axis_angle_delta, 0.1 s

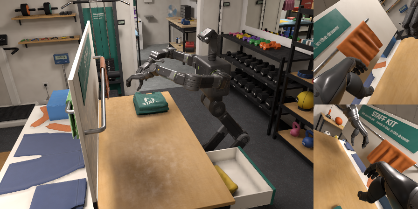R 498 -164 1131, 29 22 -93, 72 59 36, 52, tips 15 13 124, 21 80 125, 4 80 125, -12 80 122, -28 83 109. L 602 51 1159, 36 -11 -92, -77 51 -37, 52, tips 15 -13 124, 21 -80 125, 4 -81 125, -13 -80 121, -27 -83 109. Base. Camera 765 1713 1837, -17 -88 -44, -98 21 -3

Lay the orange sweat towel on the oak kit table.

right position: 3.0 -1.0 3.6; rotation: 0.15 -0.35 -0.93 7.0; thumb: 0.0 0.0 0.0; index: 0.0 0.0 0.0; middle: 0.0 0.0 0.0; ring: 0.0 0.0 0.0; little: 0.0 0.0 0.0
left position: 1.3 -0.5 3.6; rotation: -0.25 -0.42 0.87 5.8; gripper: 5.1; thumb: 0.0 0.0 0.0; index: 0.0 0.0 0.0; middle: 0.0 0.0 0.0; ring: 0.0 0.0 0.0; little: 0.0 0.0 0.0
base: 0.0 0.0 0.0
